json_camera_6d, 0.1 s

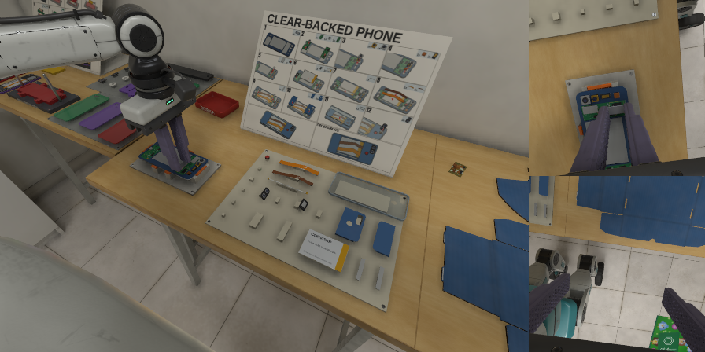R 367 89 36, 0 70 72, 88 34 -33, 128. L -185 -33 563, 0 69 72, -48 63 -61, 21. Base. Head 28 46. Camera 1287, 0 -70 -72
{"right": {"position": [0.367, 0.089, 0.036], "rotation": [0.470, -0.634, 0.614, 0.883, 0.337, -0.327], "gripper": 0.128}, "left": {"position": [-0.185, -0.033, 0.563], "rotation": [0.876, 0.348, -0.334, -0.482, 0.632, -0.606], "gripper": 0.021}, "base": [0.000, 0.000, 0.000], "head": [0.489, 0.801]}

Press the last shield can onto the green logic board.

{"right": {"position": [0.367, 0.089, 0.036], "rotation": [0.470, -0.634, 0.614, 0.883, 0.337, -0.327], "gripper": 0.128}, "left": {"position": [-0.185, -0.033, 0.562], "rotation": [0.876, 0.347, -0.334, -0.481, 0.632, -0.607], "gripper": 0.000}, "base": [0.000, 0.000, 0.000], "head": [0.488, 0.801]}
